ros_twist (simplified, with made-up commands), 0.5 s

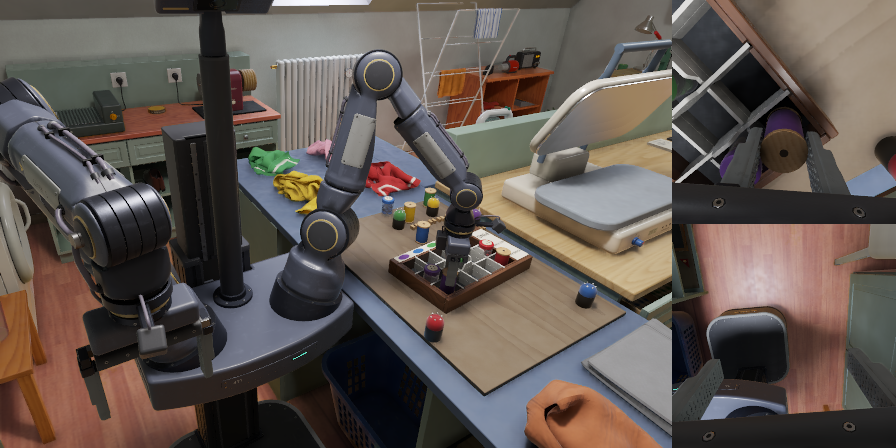R 370 -247 1136, 0 0 -100, 0 -100 0, 110. L 200 458 936, 0 0 -100, 75 -66 0, 37. Base. Camera 813 -304 1598, -71 49 -50, 55 84 4

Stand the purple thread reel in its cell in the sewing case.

right_twist: {linear: {x: 0.000, y: 0.000, z: 0.000}, angular: {x: 0.00, y: 0.00, z: 0.00}}
right_gripper: {position: 0.110}
left_twist: {linear: {x: 0.001, y: 0.000, z: -0.032}, angular: {x: 0.00, y: 0.00, z: 0.00}}
left_gripper: {position: 0.052}
cmd_vel: {linear: {x: 0.000, y: 0.000}, angular: {z: 0.000}}
